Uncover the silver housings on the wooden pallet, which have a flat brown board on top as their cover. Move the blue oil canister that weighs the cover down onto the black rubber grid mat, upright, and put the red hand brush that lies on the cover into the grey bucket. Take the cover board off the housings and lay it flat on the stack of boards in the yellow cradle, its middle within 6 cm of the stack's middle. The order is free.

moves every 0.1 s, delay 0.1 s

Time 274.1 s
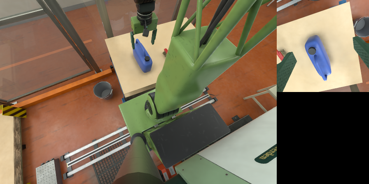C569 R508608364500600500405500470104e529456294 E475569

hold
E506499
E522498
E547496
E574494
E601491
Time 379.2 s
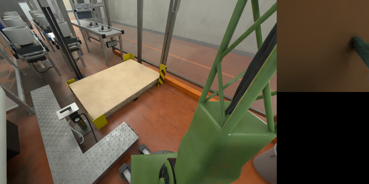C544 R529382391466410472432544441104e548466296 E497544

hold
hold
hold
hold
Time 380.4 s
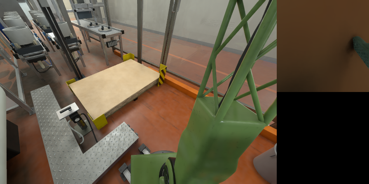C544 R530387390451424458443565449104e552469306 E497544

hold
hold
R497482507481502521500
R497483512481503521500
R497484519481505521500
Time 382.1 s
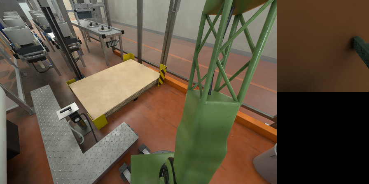C544 R520404440439421490422562489104e552479333 E497544

R466533534496503515500
R465536531498502515500
R464537527500501515500
R465537525502501515500
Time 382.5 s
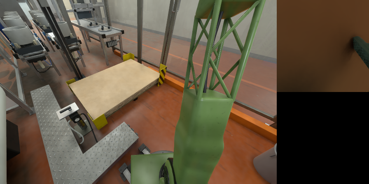C544 R513421457436424504424565506104e550481339 E497544

R464540523503500515500
R465541521504500516500
R467539519506500517500
R467540517507499517500
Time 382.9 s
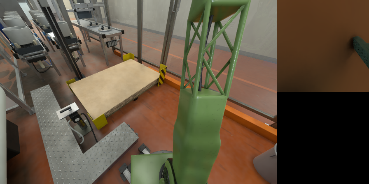C544 R506438469434426515428567518104e548483344 E497544

R468541516507499517500
R472538515508498517500
R474537515509498518500
R473538514509498519500
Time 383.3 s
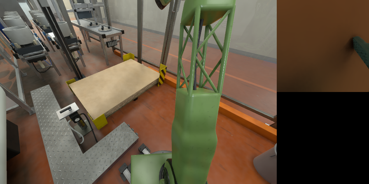C544 R497462482434430527437571531104e544488351 E497544

R476535513510498520500
R477534514510498520500
R479535518509498520500
R483534520508498520500
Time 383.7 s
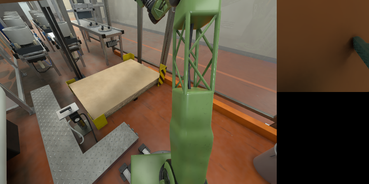C544 R490485490435433536444574538104e540492358 E497544

R485533520508499520500
R485535520508501521500
R485536521509502521500
R485537521509502520500
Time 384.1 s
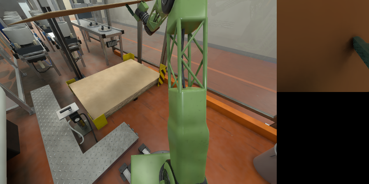C544 R485504497437436543449577539104e537497364 E497544

R489535522508501520500
R490536522508501520500
R489539522508501520500
R488541522509501520500
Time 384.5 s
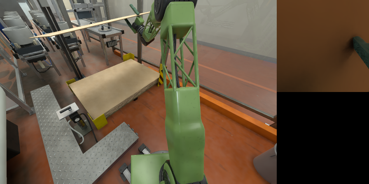C544 R479529503440440552456580542104e531506374 E497544

R489540520509501519500
R489541519509500517500
R488543517510500516500
R487543516510500516500
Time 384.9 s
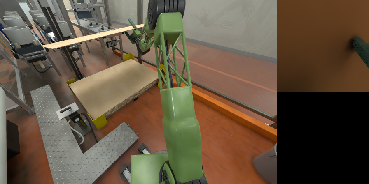C544 R475552508442443558460582541104e527515384 E497544

R487542516511500516500
R488544517511499515500
R489545516511499515500
R489546514511500515500
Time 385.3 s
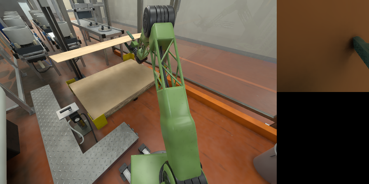C544 R470575510441447561464585539104e523526393 E497544

R490545514
R491544514512501516500
R492542513512501515500
R493539511
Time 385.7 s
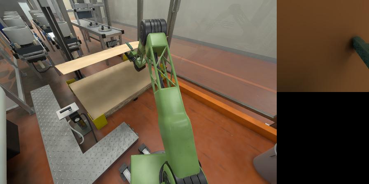C544 R467598512441450563466587537104e519540403 E497544

R495535510514500516500
R495531511
R496529511514500516500
R498524510
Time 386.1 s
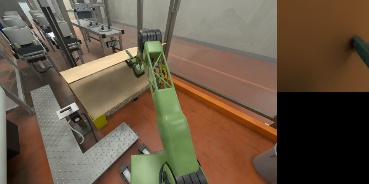C544 R465617513441452564468587536104e517553410 E497544

R499519509
R499514509
R498512511
R499508510
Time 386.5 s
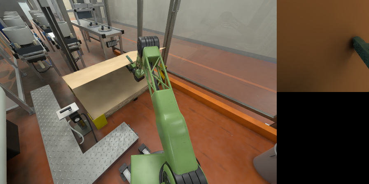C544 R466630513440452564468588535104e516561414 E497544

R499504509
R499500509
R498497510
R498493510515500517500
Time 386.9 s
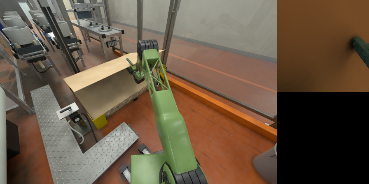C544 R466635513440453564468588535104e516564416 E497544

hold
hold
hold
hold
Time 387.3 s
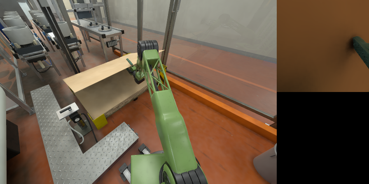C544 R466636513439453563467588534104e516565416 E497544

hold
hold
hold
R498491510
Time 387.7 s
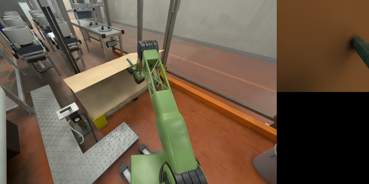C544 R466636513439453564468588535104e516565416 E497544

hold
R498491510515501517500
hold
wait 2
R498495513
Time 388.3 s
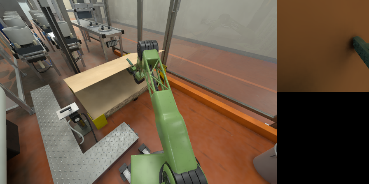C544 R466636513439453564468588535104e516565416 E497544

R497500516515502517500
R497506519
R498507519515503516500
R498507520
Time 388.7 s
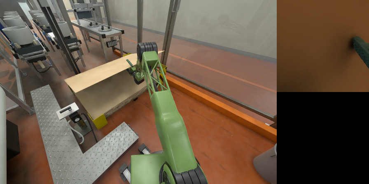C544 R465641516440453565468588534104e516571418 E497544

R497508520515503517500
R496509518515502517500
R496507514515501516500
R496507513514501516500
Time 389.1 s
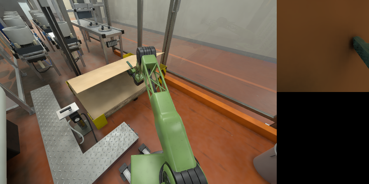C544 R464649520440454566470589534104e515579422 E497544

R495505512
R495502512
R495502513516501516500
R494500513515501516500
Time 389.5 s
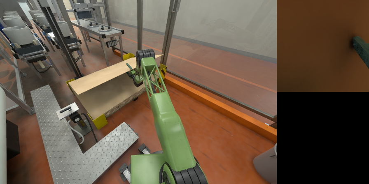C544 R463656522440456567471590533104e514584423 E497544

R495498513
R495497513515501516500
R494499511514502515500
R495495506512502512500
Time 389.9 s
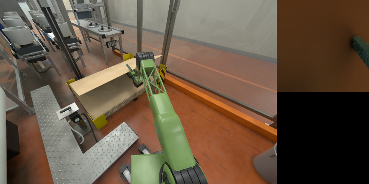C544 R462659525439457567471590532104e513587424 E497544

R498489502510501510500
R500490500507501508500
R501491499505501505500
R501492498503500503500
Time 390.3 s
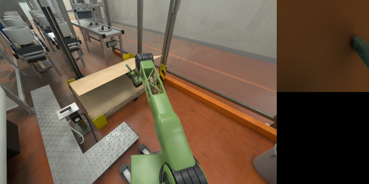C544 R461660525440456567471590532104e512589424 E497544

R501494497501500502500
R501496497500500501500
R501497496498499499500
R504497495
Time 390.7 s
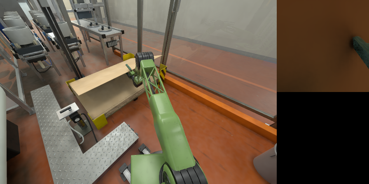C544 R461659524439458567472591532104e513586424 E497544

R506495494497500499500
R508492491
R510487489499500499500
R511487488499500499500
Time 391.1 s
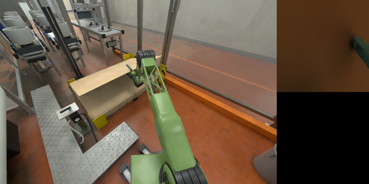C544 R464658521438461568474592529104e515582423 E497544

R511486488499500499500
R512484487497500498500
R513482486496500497500
R513481486496500497500
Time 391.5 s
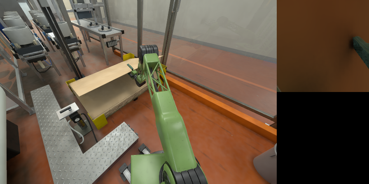C544 R469654515436471571481596521104e520567418 E497544

R512483488496500497500
R510485489497500497500
R509486491498500498500
R506490493499500499500
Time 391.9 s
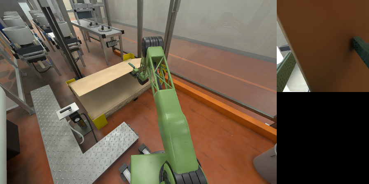C544 R473650511434481573488598514104e523558414 E497544

R504490495500500501500
hold
R501494499
hold
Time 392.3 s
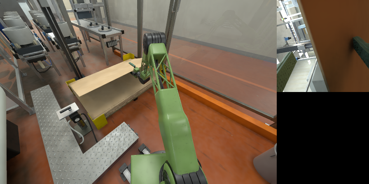C544 R475648509434486573491599511104e525553412 E497544

hold
R496497504
R493499507
R491500509
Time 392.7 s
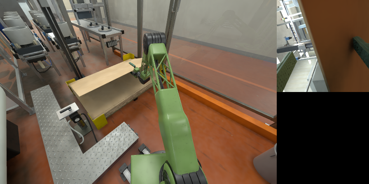C544 R475648509434486573491599511104e525554412 E497544

R490499509502499502500
R491499508
R493499507
R499496501
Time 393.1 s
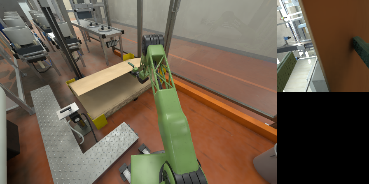C544 R471649512433486573490599511104e523556413 E497544

R504493495
R507490492
R508490491
R508491492
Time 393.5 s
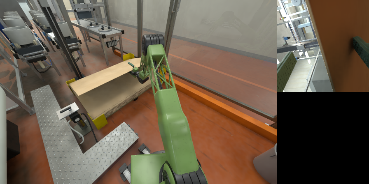C544 R473649511433486573491599510104e524554412 E497544

R506493494
hold
R501495499
hold
